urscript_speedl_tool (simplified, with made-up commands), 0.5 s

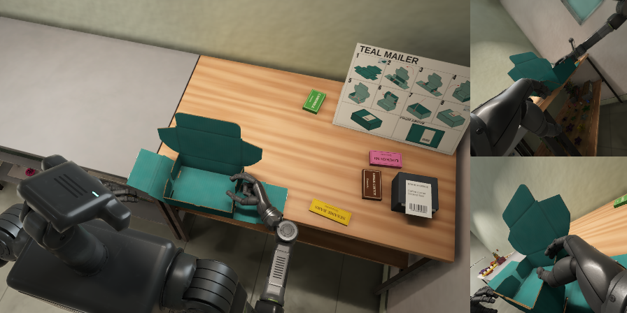R -50 1114 496, -94 17 28, 24 -22 94, 31, tips 25 29 123, 24 76 125, 8 76 125, -9 41 65, -22 39 58. L -405 1193 482, 68 71 16, -69 70 -15, 67, tips 15 -6 125, 24 -87 125, 6 -88 125, -10 -40 66, -22 -40 59. Base. Camera 1969, -3 88 48, 100 4 0

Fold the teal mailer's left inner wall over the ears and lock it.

right: speedl(in_tool([-0.001, 0.001, 0.000, 0.00, 0.00, 0.00]), a=5)
right: rq_move(141)
right: set_thumb([0.000, 0.000, 0.000])
right: set_index([0.000, 0.000, 0.000])
right: set_middle([0.000, 0.000, 0.000])
right: set_ring([0.000, 0.000, 0.000])
right: set_little([0.000, 0.000, 0.000])
left: speedl(in_tool([-0.066, -0.024, 0.050, 0.08, -0.03, -0.06]), a=5)
left: rq_move(79)
left: set_thumb([0.000, 0.000, 0.000])
left: set_index([0.000, 0.000, 0.000])
left: set_middle([0.000, 0.000, 0.000])
left: set_ring([0.000, 0.000, 0.000])
left: set_little([0.000, 0.000, 0.000])
set_base([0.000, 0.000, 0.000])
